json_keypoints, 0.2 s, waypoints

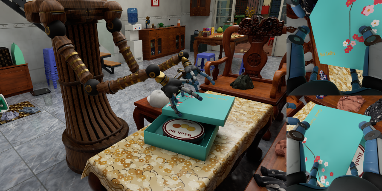R 846 150 225, 46 57 -68, 4 -78 -63, 195, tips 0 -110 179, 109 0 179, -1 108 179, -110 1 178. L 795 365 223, 65 -32 -69, -69 -62 -37, 195, tips 0 110 179, 110 0 179, 0 -110 179, -108 0 179. Camera 1457 -853 714, -65 66 -37, 72 69 -4
{"right": {"points": [790.7, 81.1, 306.4, 841.4, 233.5, 292.9, 850.5, 66.3, 157.4], "thumb": [0.0, -109.7, 178.9], "index": [109.5, 0.0, 179.0], "middle": [-1.2, 108.1, 179.3], "ring": [-110.2, 1.4, 178.3]}, "left": {"points": [717.0, 403.0, 305.3, 720.8, 297.9, 183.0, 869.6, 432.1, 262.1], "thumb": [0.0, 109.7, 178.9], "index": [109.8, 0.0, 178.8], "middle": [0.0, -109.8, 178.8], "ring": [-108.0, 0.1, 179.4]}}

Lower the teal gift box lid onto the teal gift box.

{"right": {"points": [790.6, 33.5, 305.1, 838.7, 182.3, 288.7, 848.0, 26.2, 158.9], "thumb": [0.0, -109.6, 178.9], "index": [109.4, 0.0, 179.0], "middle": [-8.3, 83.1, 185.3], "ring": [-110.3, 2.4, 178.3]}, "left": {"points": [714.9, 348.3, 302.9, 719.7, 239.2, 184.3, 868.0, 375.6, 260.2], "thumb": [0.0, 109.8, 178.8], "ring": [-83.1, 7.6, 185.5]}}
